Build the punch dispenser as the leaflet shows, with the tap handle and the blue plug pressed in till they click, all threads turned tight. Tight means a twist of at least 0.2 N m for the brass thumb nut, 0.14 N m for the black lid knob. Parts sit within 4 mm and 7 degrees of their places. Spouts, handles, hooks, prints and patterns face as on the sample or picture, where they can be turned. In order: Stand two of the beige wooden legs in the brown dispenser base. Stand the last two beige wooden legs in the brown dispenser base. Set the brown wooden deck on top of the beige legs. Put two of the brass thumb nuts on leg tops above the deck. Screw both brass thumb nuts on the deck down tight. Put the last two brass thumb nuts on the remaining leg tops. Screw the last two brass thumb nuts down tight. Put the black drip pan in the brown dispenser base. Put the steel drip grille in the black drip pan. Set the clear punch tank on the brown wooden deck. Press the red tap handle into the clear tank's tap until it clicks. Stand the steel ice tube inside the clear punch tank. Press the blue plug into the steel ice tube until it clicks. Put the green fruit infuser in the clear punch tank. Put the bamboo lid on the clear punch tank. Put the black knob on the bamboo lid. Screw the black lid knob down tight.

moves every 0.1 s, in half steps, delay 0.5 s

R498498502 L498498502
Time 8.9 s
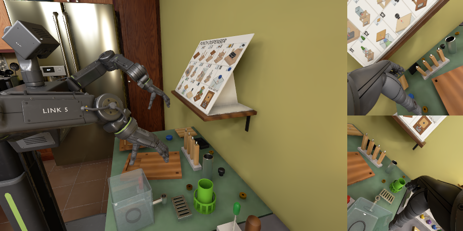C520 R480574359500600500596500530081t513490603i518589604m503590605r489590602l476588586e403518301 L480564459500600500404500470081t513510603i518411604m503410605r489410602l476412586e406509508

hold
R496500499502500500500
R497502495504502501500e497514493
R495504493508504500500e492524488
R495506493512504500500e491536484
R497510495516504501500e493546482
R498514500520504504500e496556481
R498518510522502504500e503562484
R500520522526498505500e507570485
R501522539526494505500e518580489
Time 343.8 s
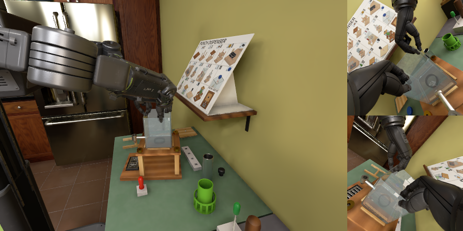C520 R486564416496599516496484599000t514532604i523542605m507542605r492536547l482535543e453501326 L466564435518597516402519498000t512467604i520457605m504456605r492464547l481465543e414497495

Rt500496500i501508500m500506500r500500501l500500501 L498500502t500505500i500494500m500494500r500500501l500500501
Rt499489499i500513499m500513499r500500503l500499503 Lt500509500i500490500m500491500r500502503l501502502
R496498501t499490500i500511499m499511500r500497504 Lt501507500m501492500l500501502
Rt499495500i499508499r500498505l501498505 Lr500502505l501502504
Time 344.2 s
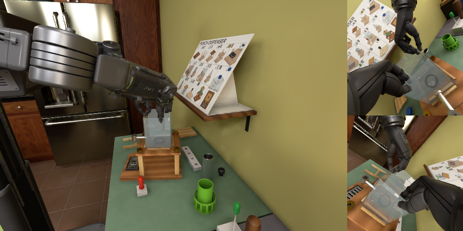C520 R486564416496599515496485599001t513530604i521543606m507543606r492536547l482535543e453501327 L466564435517597515402518498001t512468604i520455605m504454606r492464547l481465543e414496495

Rt500501501i499503500r500499502l500500503 Lr500501504
Rm499500500r500500502 Lt500501500
Rr500500502l500500501 Lr500500503l500500501
Rt500501500l500500501 Lr500500502l500500501
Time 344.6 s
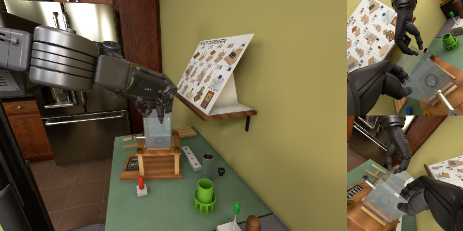C520 R486565416496599515496485599015t513524604i521551606m507552605r492536548l482534544e453501327 L466565435517597515402518498014t512474604i520448605m504447606r492465549l482466544e414497495

Rr500500503l501499502 Ll500500501
R496496501 Ll500500501
Ll500500502
hold
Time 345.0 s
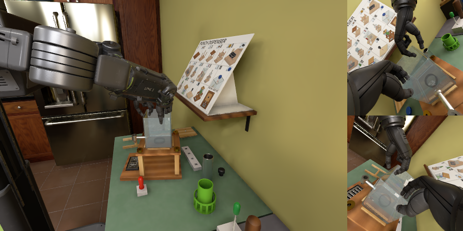C520 R486564416496599515496485599022t513522605i520556605m506557606r492534552l482534548e453501327 L466565435517597515402518498021t513477604i520444605m505444606r492466554l482467548e414497495

hold
R498476500t500498500i500502500m500502500 L498478502t500501500i500499500m500499500
R496456491498500500500t500493500i500507500m500507500 L497456506500502500500
R491450460494500497500t500491500i500509500m500509500 L497432528499512504500
R484464426489498496500t500492500 L496420554497522506500
R468504410487488495500e476484443 L498414577496532509500e423424585
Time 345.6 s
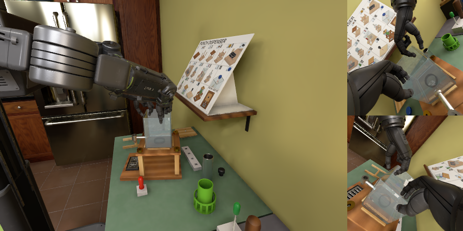C520 R485564416496599515496485599021t513522605i520556605m505556606r492534555l482533550e453501327 L466565435517597515402518498021t513478604i520444605m505444606r492466555l482467550e414497495

R453546414487474495500e478508453 L497414589494538511500e411422585
R442582428489462496500e483530472 L492420594494542511500e402426577
R440600440491456496500e487542485 L488426595494542511500
R443610448493454497500 L482438592494542511500
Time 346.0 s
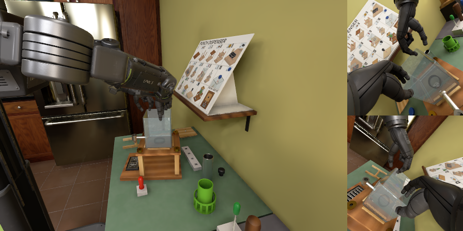C520 R485558412497599513496487599035t513516605i520563605m505563606r492534555l482533550e453497324 L466558437517598514401517502023t513478604i520443606m505443606r492466555l482467550e412493498

R443614455493456497500 L475446587494542511500
R447620459494460497500 L466458583496542511500
R454624465494466497500 L460468580496542511500
R462626472496472497500e496564532 L453478575498542512500
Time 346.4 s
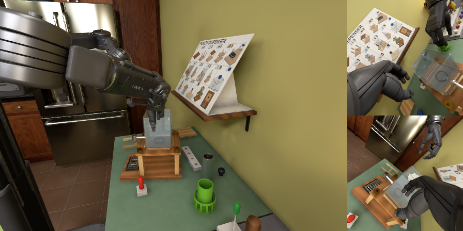C520 R478566398498600506481494598040t512513605i520565605m505565606r492534555l482533550e449497315 L466544452513599508403511523023t513478604i520443606m505443606r492466555l482467550e398481512

R471626480496480497500e495564538 L452484570498542512500
R480610486498486500500e494560540 L456492559498536510500
R487588491 L465498544498528510500
R493554495 L477502526499518506500
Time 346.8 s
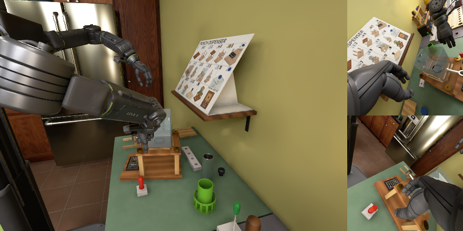C520 R469586391499600502458498591040t513513605i520566605m505566606r492534555l482533550e447506315 L461536466507600503411505545023t513478604i520443606m505443606r492466555l482467550e382473520

hold
hold
hold
hold
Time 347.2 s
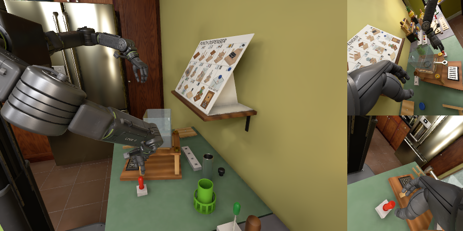C520 R465606387500600500447500585040t513513605i520566605m505566606r492534555l482533550e446517320 L454533478502600500423502563023t513478604i520443606m505443606r492466555l482467550e371475525

hold
hold
R500498500
hold
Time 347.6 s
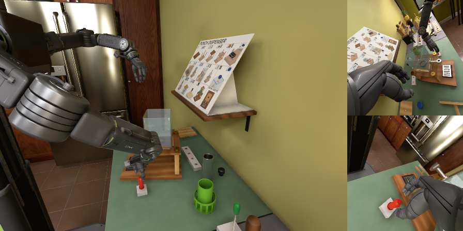C520 R465611387500600500447500585040t513513605i520566605m505566606r492534555l482533550e445521323 L452534480500600500427501568023t513478604i520443606m505443606r492466555l482467550e369477526

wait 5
R498512500500500498500t500507500i500495500m500494500
R498528500
R498538500i500495500
R498538500t500505500i500495500m500494500
R496528499t500505500i500495500m500494500
Rt500505500i500495500m500494500
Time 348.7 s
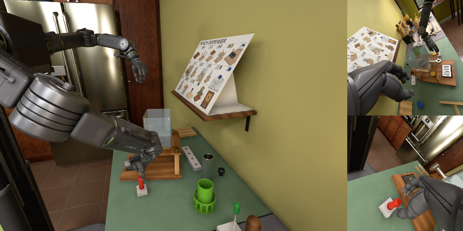C520 R465611387500600500447500585040t513513605i520565605m505565606r492534555l482533550e445521323 L452534480500600500427500568023t513478604i520443606m505443606r492466555l482467550e369477526

Rt500505500i500495500m500494500
R498500498t500505500i500495500m500494500
Rt500501500i500495500m500496500
Ri500494500m500500499
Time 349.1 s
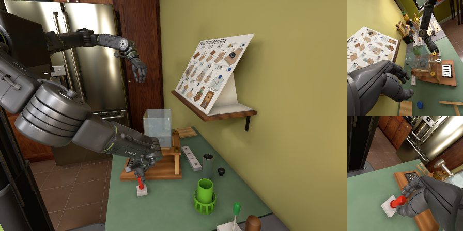C520 R465617387500600500447500585025t513520605i520559605m505558606r492534555l482533550e444525325 L452534480500600500427500568023t513478604i520443606m505443606r492466555l482467550e369477526

Rt500509498i499497499m500496498
Rt501517495i499496498m499493497r500500498l500500498
hold
Rt502515495i499495498r500500497
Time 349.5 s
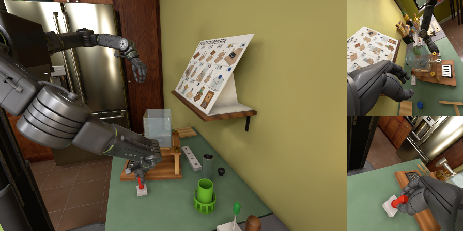C520 R465618387500600500447500585016t513524605i520553606m506552606r492534555l482533550e444526326 L452534480500600500427500568023t513478604i520443606m505443606r492466555l482467550e369477526

Ri499494498m500492497l501500498
Rt501513496i499493498r500500498
Rr500500498l501500498
hold
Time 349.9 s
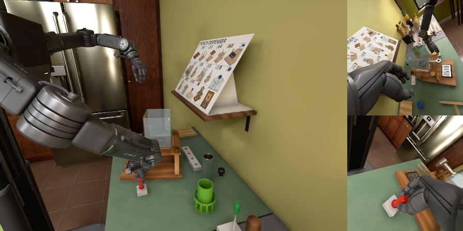C520 R465618387501600500447500585014t512525605i520552605m505552606r492534554l482533549e444526326 L452534480500600500427500568023t513478604i520443606m505443606r492466555l482467550e369477526

R498486500r500500498l500500498 L503500493502504500500
R498464500 L514500478502512498500
R495434505r500500498l500500498e515456476 L530502461505524495500
R488406512e518438469 L545502443505534493500
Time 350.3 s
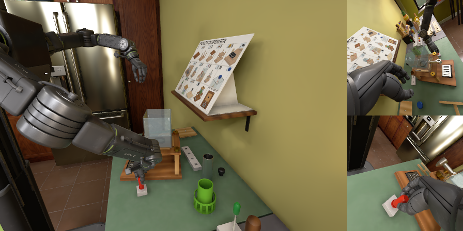C520 R465618387501600500447500585014t513526605i520553605m505552606r492533552l483533547e443526326 L452534480500600500427500568023t513478604i520443606m505443606r492466555l482467550e369477526

R477388522t501514496r499501498l500501499e518428469 L558508432506540491500
R467382532t501516495i498492497m500491496e515430472 L563514426506544489500
R461382544500498500500t501517494i498491497m500490496e517432485 L565524425506546489500
R454384550t501518493m499490495r500501499l500501499 L565534427504546489500
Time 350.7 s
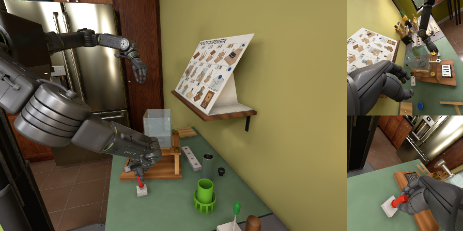C520 R465615387501600500447500585014t513526605i520553605m505552606r492533550l483533545e444525325 L454534479500600501429500571023t513478604i520443606m505443606r492466555l482467550e371477525

R453386556 L567546427504546489500
R453392564500498502500r500501499 L568558430505546487500e592550434
R459402576 L570568430503546486500e590560425
R466418591 L570576430503546486500e590568413
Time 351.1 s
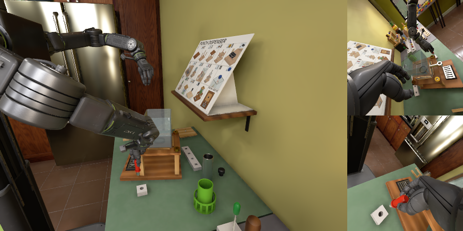C520 R461597391501600500447501585013t513526605i520552605m506552606r492534548l482534544e447513319 L464536468506600504447500585023t513478604i520443606m505443606r492466555l482467550e384477520

R476444607502502502500 L565576437502542488500
R488474618502506500500e532494602 L554566449502534490500
R497498611e525508604 L537546464501524492500
R499514591500506500500e516514589 L518526481
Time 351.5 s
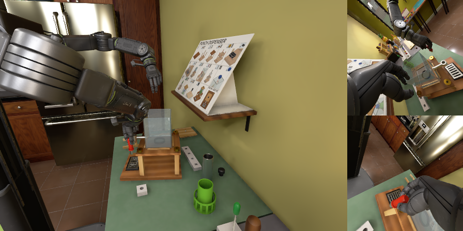C520 R454579401501600500446501584013t513526604i520552605m505551605r492535547l482535543e449503319 L476543456512599504472500596023t513478604i520443606m505443606r492466555l482467550e399483511

R498518563
R498512534
hold
Rt499513496i499494498m501493497r500501500
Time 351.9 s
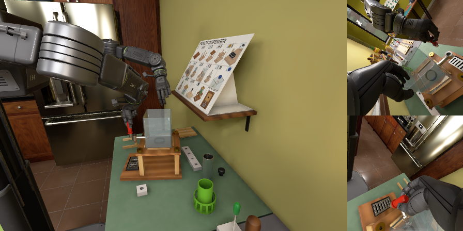C520 R451570419501600500447500585013t513526604i520552605m504551605r492535547l482535543e455499330 L487555446518598501495500600023t513478604i520443606m505443606r492466555l482467550e412494497

hold
hold
hold
R496500499
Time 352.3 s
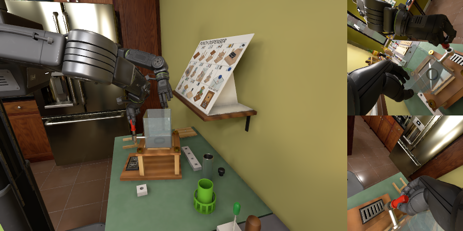C520 R452573429500600499449501586013t513526604i520552605m504551605r492535547l482535543e457501342 L489558444520598501499500600023t513478604i520443606m505443606r492466555l482467550e415497493

hold
hold
Rt502514496
hold
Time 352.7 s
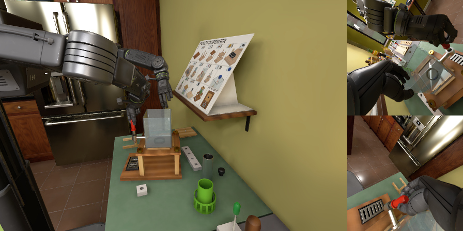C520 R452573429500600500449500586014t512526604i520552605m506552605r492536547l482535543e457501343 L489558444520598501499499600023t513478604i520443606m505443606r492466555l482467550e415497493

hold
R498506500500500498500 L498510498498500498500
R496514501 L496522497
R496520501 L496532497
R496520501 L496532497
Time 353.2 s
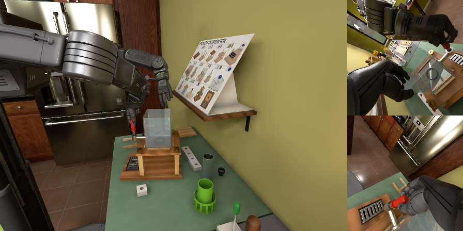C520 R452573429500600500449500586014t512525604i520552605m506552605r492536547l482535543e457501343 L489558444520598501499499600023t513478604i520443606m505443606r492466555l482467550e415497493

R498518500 L496524497
R498516500
hold
R496506499t503515496i499494498m499492497
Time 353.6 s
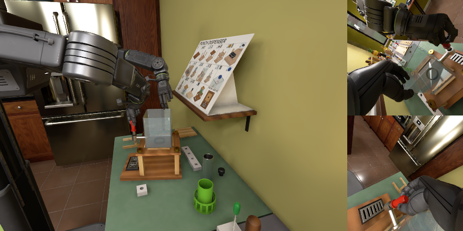C520 R452574429501600500449501586014t512525604i520552605m506552605r492536547l482535543e457502343 L489559444521598500499500600023t513478604i520443606m505443606r492466555l482467550e415498493

hold
hold
Rt501513496m499493497
R498498498
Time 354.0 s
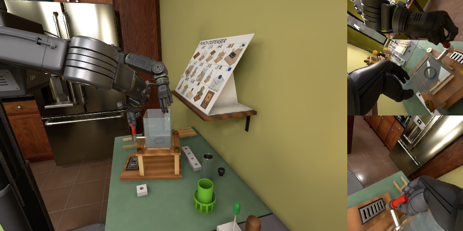C520 R452577430501600500449501586014t512525604i520552605m506552605r492536547l482535543e456504344 L489564444521598500499500600023t513478604i520443606m505443606r492466555l482467550e415501492

Rt502522492i498489496m499489495l500500501 Lt500495500i500506500m500506500
Rt503532485i497484494m499484492
Rt504534483i497483493m499483491 Li500506500m500506500
Lt500496500i500506499m500506499
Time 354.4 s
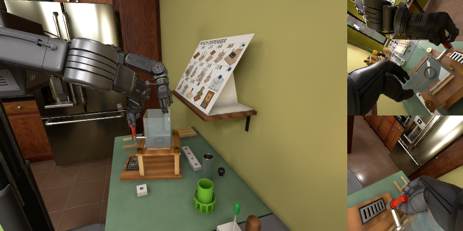C520 R451578430501600500449501586014t513526605i520552605m506551605r492536547l482535543e456504344 L489564444521598500499500600023t513478604i520443606m505443606r492466555l482467550e415501492

Ri497482493l500500499 Lt500496500i500506500m500506500
Rt503532483i497482492m503485492 Lt500496500i500506500m500506500
Rt502531484 Lt500496500i500505500m500505500
Lt500496500i500505500m500504500
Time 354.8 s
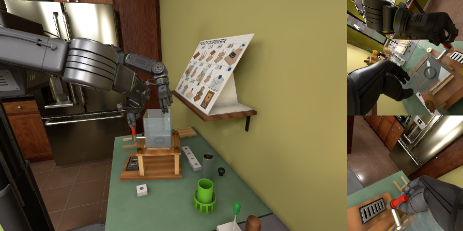C520 R451578429501600500449501586012t513527605i520552605m504551605r492536547l482535543e456504344 L489564444521598500499500600016t513475604i520447606m505447606r492466555l482467550e415501492

Ri499480491 Lt500496500
Lt501491497i498505498m500505497
Rt500531484 Lt503474487i496513493m499513491r500499498l500500498
Lt506461473i494520488m498520485r500500497l501500498
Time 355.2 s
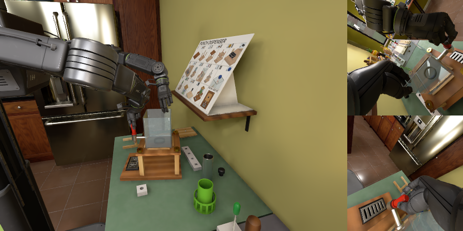C520 R451578429501600500449501586010t514528604i518553605m501549604r492536547l481535543e456504343 L489564444521598500499500600005t513471604i520454606m505454606r492466555l482467550e415501492

Rt497530485i503477491m504487493 Lt507459469i493522486m498521484
Rt496531484 Lt507459470i491521488m498521485r500500498l501499498
Rt496531483i503476490m504486492 Li493522487r500500498l501500498
Rt495530485m504487493 Lr500500498
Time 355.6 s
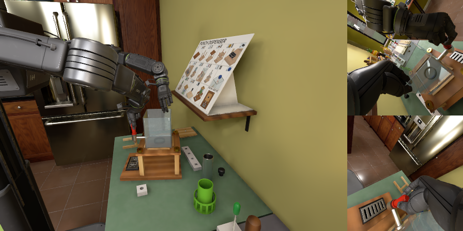C520 R451578429501600500449501586010t515528604i515554605m500548604r492536547l481535543e456504343 L489564444521598500499500600000t513469605i521457606m505457606r492466555l482467550e415501492

Rt495530485i502477491 Lr500500498l500500498
Ri498479492
Rt501531484i496484493 Li493523486r500500498l500500498
Rt508531484i495492496m501480489
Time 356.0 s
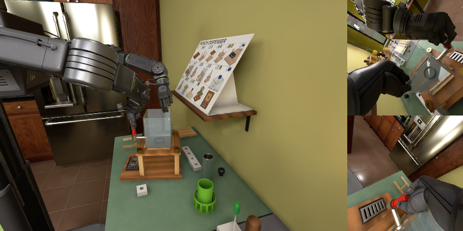C520 R452578429501600500449501586010t516529604i513555605m500547604r492536547l481535543e456504344 L489564444521598500499500600000t513466604i520458605m505457605r492466552l483467548e415501492

Rt512533483i497489495m501478488
R498498500t513535481i497487494m500477487 L498496500r499499499l500499499
Rt513535481i497486493
R496498499t513533483i497487494m499478488
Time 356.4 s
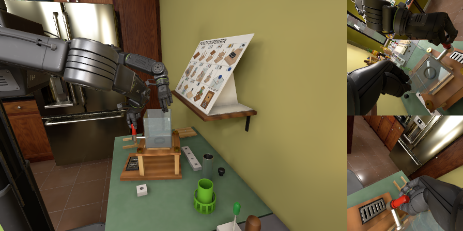C520 R451578430501600500449501586008t505528603i523546604m503552606r492536547l481535543e456504344 L489564444521598500499500600000t513467604i520458605m505458605r492466550l483467546e415501492

Rt513530485i496490495m498480489
Rt514530485 Lr500499499l500499499
Rt515530485i496489495
R498500500
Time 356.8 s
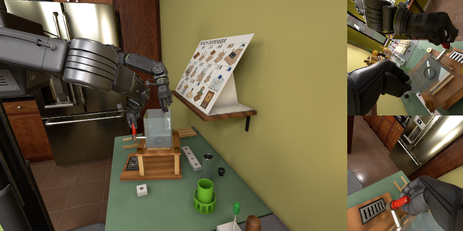C520 R451578429501600500449500586009t503529603i520547604m504553606r492536547l481535543e456504343 L489564444521598500499500600000t513467604i520458605m505458605r492466549l482467544e415501492

R498506500t516532484i497486494m498479489 L498502500
R496512499 L498508500
R496516499t514534482i496483492m498479488
R498518500t510535481i494482491 L496508497
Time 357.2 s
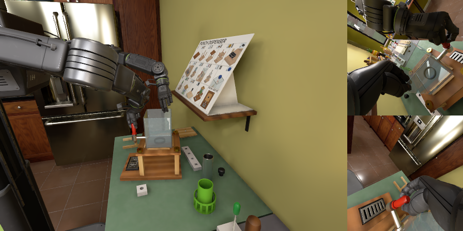C520 R451578429501600500449500586009t503529603i521548604m506553606r492536547l481535543e456504343 L489564444521598500499500600000t513467604i520458605m505458605r491465548l482466544e415501492

R498522500t508539476i494479489m500481488
R496526497t507542472i494477487m499479487
Rt505543471i491482491
Ri493481491
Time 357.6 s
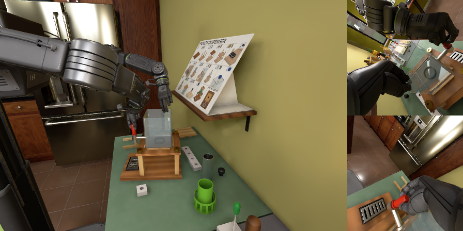C520 R451579429501600500449501586010t510528604i522550605m503551605r492536547l481535543e456505344 L489564444521598500499500600000t513467604i520458605m505458605r492465547l482465543e415501492

Ri494480490 L502510500
hold
hold
hold
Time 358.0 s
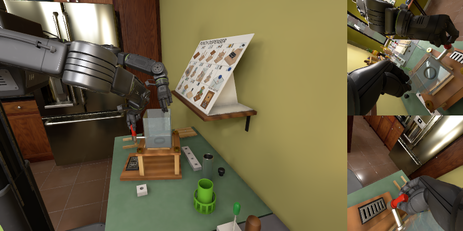C520 R452580430502600501449501586010t514527604i523549604m505549604r492536547l481535543e456506344 L488564444521598500499500600000t513467604i520458605m505458605r492465547l482465543e415501492

R496508499t503525490i496490496m500488495 L502504500t503476489i497512495m499511494
R496498499t501500500i500499500m500499500e502492500 L502498500t500499500i500501500m500501500
R496496499t500499500i500501500m500501500e502492500 Lt500501500i500499500m500499500
Rt501499500i501501500m501502500e502494502 Lt500501499i500498499m500499499
Rt501499500i500502500m500502500 L496496499t500501499i500498499m500498499
Rt500499500i500503500m500503500 L494496499t499502499i500498499m500498499
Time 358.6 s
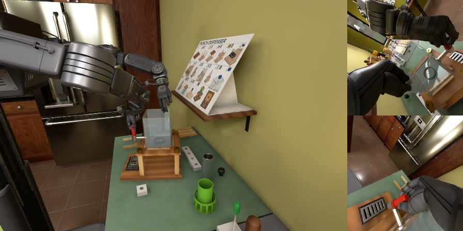C520 R451580429502600501449500586009t512528604i523550604m504550604r492536547l481535543e456507344 L488564444522598500499500600000t513467604i520458605m505458605r492465547l482465543e415501492

Rt501492499i499510500m500510500r500500501l500500502 Lt499508500i499490500m500490500r500501503l500500501
Rt501488499i499511500m501515500r500498505l500499503 Lt500510501i500488501m500488501l500502505
Rt501491500i498509501m501510501r500499504l501498505 Lt500507501i499490501m500490501r500502504l500501504
Rt500496501m501504501l501499503 Lr500501505l500501502
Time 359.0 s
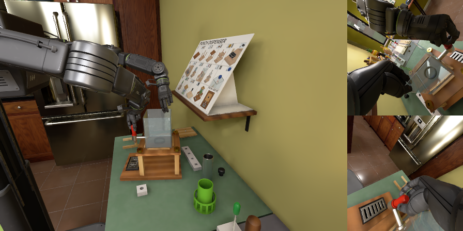C520 R452580429501600500449501586014t512525604i523551605m504551605r492536547l481535543e456505344 L489564444521598500499500600001t513469604i521456606m505456605r492465547l482465543e415501492

Ri498501500m501499500r500498503 Lr500500504l501501502
Ri499500500r500498503l500500501 Ll501501502
Rt500501500 Lr500500502
Rl500500501 Ll500500502
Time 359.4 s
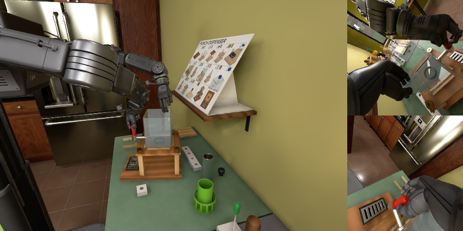C520 R451580429501600500449501586029t513518604i522559605m504560605r492535548l481534544e456505344 L489564444521598500499500600015t512475604i520448605m505448605r492466549l482466544e415501492

Rr500501501l500500501 L496500499r500500501
Rl500500501
Rr500501501l500500501
Rl500500501
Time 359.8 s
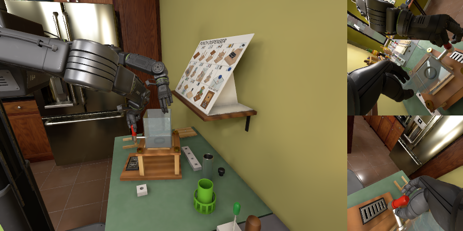C520 R451580429501600500449501586037t513514605i520563605m505564605r492533553l482533547e456505344 L489564444521598500499500600023t513479604i520443606m505443605r492466554l482467548e415501492

hold
Rl501500501
hold
R498484498t500495500i500505500m500506500 L496486499t500505500i500494500m500495500
R499460496t500489500i500511500m500511500 L496464499t500511500i500489500m500489500
R503438474500504500500t500486500i500514500m500514500 L488442510t500516500i500484500m500484500e495466517
R510430437500510500500 L472426527498500500500t500517500i500484500m500483500e480456539
R517432401500516500500m500505500 L452440548e462464558
R521438380500518500500 L432478567496498501500e446486571
